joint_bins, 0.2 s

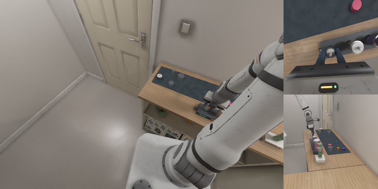R joints 25 19 138 -1 11 1, 418 -167 943, 20 -9 -98, -42 -91 0, 33. Torso joints 549. Base. Camera -7 166 1568, 55 12 -83, 22 -98 0

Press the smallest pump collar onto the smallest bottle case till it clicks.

128 128 128 128 128 128 52 128 128 128 128
